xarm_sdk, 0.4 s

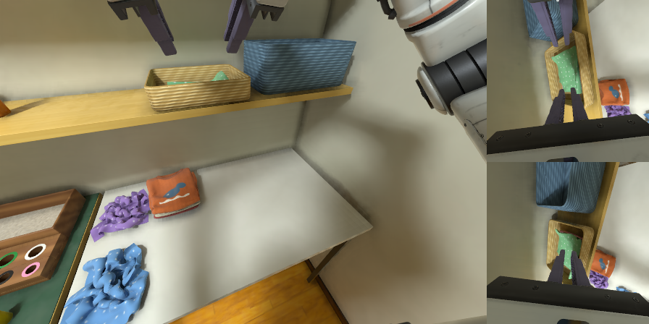R 588 -83 1352, 71 21 -67, -67 -9 -74, 16. L 572 48 1353, 74 -9 -67, -67 -9 -73, 16. Base. Head -12 40. Camera 153 -17 1378, 75 -16 -64, -21 -98 0
right.set_servo_cartesian([588.2, -83.3, 1352.0, -132.3, 4.3, -77.6])
right.set_gripper_position(106)
left.set_servo_cartesian([571.9, 47.6, 1353.1, -132.4, -7.4, -90.1])
left.set_gripper_position(104)
base.move(0.0, 0.0, 0.0)
head.move(-11.9, 40.1)

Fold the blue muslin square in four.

right.set_servo_cartesian([577.1, -84.6, 1358.4, -132.0, 4.0, -77.5])
left.set_servo_cartesian([561.1, 45.8, 1359.8, -131.8, -7.5, -90.3])
base.move(0.1, 0.0, 0.0)
